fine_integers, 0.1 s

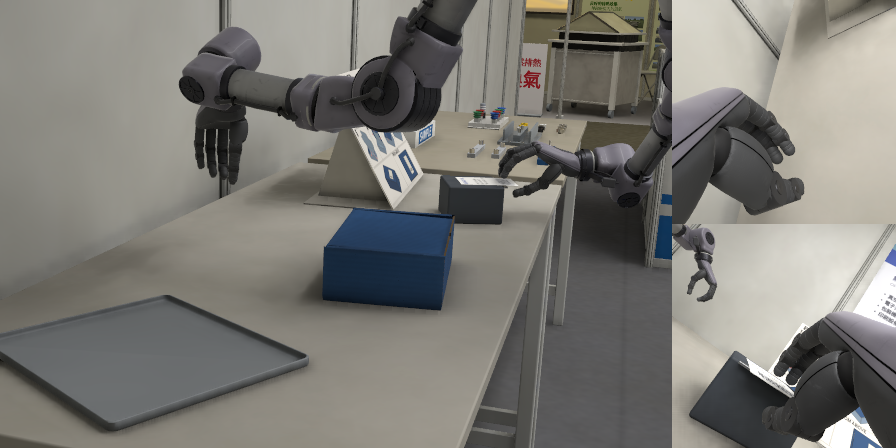R 291 -431 896, 65 45 -61, 50 35 79, 32, tips 15 23 125, 23 70 125, 5 71 126, -13 71 122, -33 71 109. L 558 130 958, 0 0 -100, -73 69 0, 24, tips 15 -28 124, 22 -67 125, 5 -67 125, -13 -67 122, -32 -68 109. Base. Camera -384 1273 1242, 52 -82 -24, -84 -55 3
29139,-43063,89561,11576,22222,10915,3226,1469,2327,12473,2259,7048,12525,500,7059,12556,-1290,7080,12180,-3309,7096,10911,55780,13044,95811,-12395,28842,-20,2406,1516,-2760,12434,2223,-6662,12495,500,-6670,12516,-1254,-6694,12199,-3243,-6783,10915,0,0,0

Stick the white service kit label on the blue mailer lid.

29441,-42873,89557,11582,22244,10876,3183,1474,2314,12474,2218,6992,12528,500,7056,12559,-1334,7073,12184,-3270,7090,10909,55793,13034,95822,-12396,28849,-32,2417,1522,-2732,12440,2170,-6671,12492,500,-6686,12523,-1209,-6694,12201,-3245,-6768,10914,-9,23,2
